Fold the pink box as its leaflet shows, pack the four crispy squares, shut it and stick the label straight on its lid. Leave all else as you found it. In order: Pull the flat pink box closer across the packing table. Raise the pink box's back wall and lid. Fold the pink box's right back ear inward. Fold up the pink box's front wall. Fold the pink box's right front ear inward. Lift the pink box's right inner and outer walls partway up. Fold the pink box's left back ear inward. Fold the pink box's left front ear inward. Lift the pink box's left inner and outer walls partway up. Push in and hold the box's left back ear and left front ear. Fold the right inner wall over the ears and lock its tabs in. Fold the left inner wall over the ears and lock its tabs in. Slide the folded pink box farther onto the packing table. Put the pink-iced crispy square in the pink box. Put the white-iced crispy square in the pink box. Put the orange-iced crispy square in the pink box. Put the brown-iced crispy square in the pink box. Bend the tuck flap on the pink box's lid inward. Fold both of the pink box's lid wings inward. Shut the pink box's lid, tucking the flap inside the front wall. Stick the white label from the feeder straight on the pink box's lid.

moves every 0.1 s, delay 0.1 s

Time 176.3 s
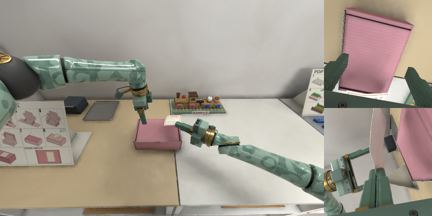C541 R514598339416507553500599488000e614580262 L479598349507600500500500600090e420526306 E503541

R480507496500490501500
R484505497500492501500
R489505498500494501500
R494503499500496501500
hold
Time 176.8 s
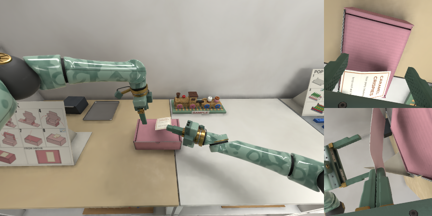C541 R505602338409505540500599488000e609578271 L479598349507600500499500600090e420525306 E503541

hold
hold
hold
R499504500499500500500 L500503501
R498508500498500500500 L500507502
R498511500497500500500 L500509503
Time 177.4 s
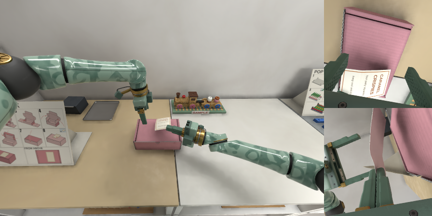C541 R504603338408505540500599487000e607578272 L479599350507600500499500600090e420527306 E503541

R498511500 L500508502
R499509499499501499500 L500507502
R499508498499501499500 L500508502
R500508498499500500500 L500508502
R500509498 L500508502
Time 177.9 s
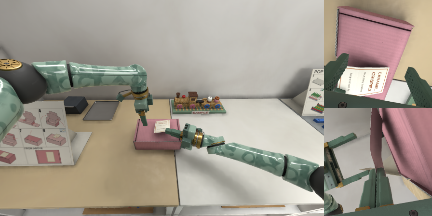C541 R504608338409507540500599484000e606580272 L480604351507600500499500600090e421529307 E503541

R499508498
R499508498e497501501
R500508498499500500500e498500501
R500507498
R500505499
